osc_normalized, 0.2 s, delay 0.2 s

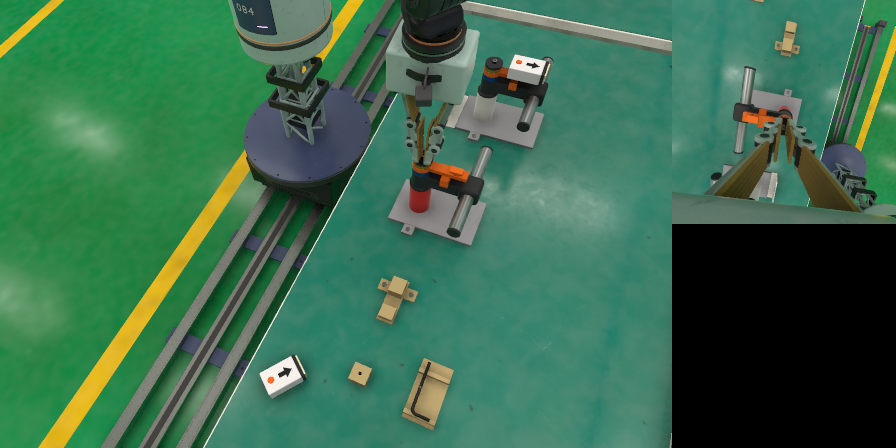R 514 623 189, 1 0 -100, 6 -100 0, 8. Camera 1100 797 922, -44 -30 -85, -43 90 -9

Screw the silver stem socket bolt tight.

[0.000, 0.000, 0.000, -0.008, -0.003, -0.488, 1.00]
